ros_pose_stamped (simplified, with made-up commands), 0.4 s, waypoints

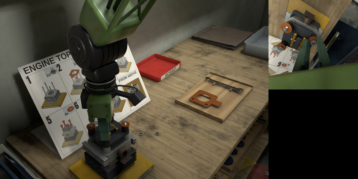R 529 138 173, 0 0 -100, -89 46 0, 19. Base. Camera 65 285 614, 76 -37 -54, -44 -90 -1
pose: {position: {x: 0.5291, y: 0.1378, z: 0.1733}, orientation: {x: -0.521, y: 0.854, z: 0.000, w: 0.000}}
gripper: {position: 0.0191}
base: {forward: 0.0000, left: 0.0000, turn_left: 0.000}

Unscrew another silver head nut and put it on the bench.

pose: {position: {x: 0.5289, y: 0.1382, z: 0.1737}, orientation: {x: -0.519, y: 0.855, z: 0.000, w: 0.000}}
gripper: {position: 0.0001}
base: {forward: 0.0000, left: -0.0001, turn_left: 0.000}
